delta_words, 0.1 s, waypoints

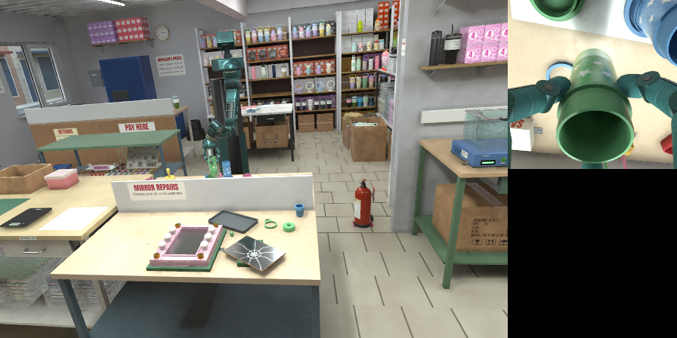R -340 662 2002, 2 99 -14, 88 -8 -46, 45, tips 0 -29 152, 28 16 152, -27 16 152. Base. Camera 827, -3 35 94, 100 9 0

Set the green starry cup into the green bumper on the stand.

R left 20 down 1 away 27 tipaway 4 ccw 3 tipleft 1 close 15t500521491i474484486m525485488 B500500500
